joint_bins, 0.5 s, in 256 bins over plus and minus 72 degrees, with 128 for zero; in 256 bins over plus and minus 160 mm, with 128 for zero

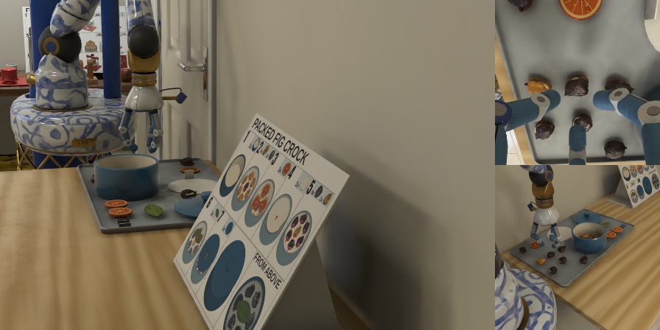R joints -60 29 -38 124 30 37 35, 389 172 876, -1 0 -100, 83 -56 -1, 37, tips 0 -28 147, 22 13 146, -23 13 146. Torso joints 527. Base. Camera 2337 -142 1341, -93 27 -25, 28 96 1

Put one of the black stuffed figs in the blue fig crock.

137 139 139 128 140 117 122 68 128 128 128 128 128 128 128 128 128 128 128 128 128
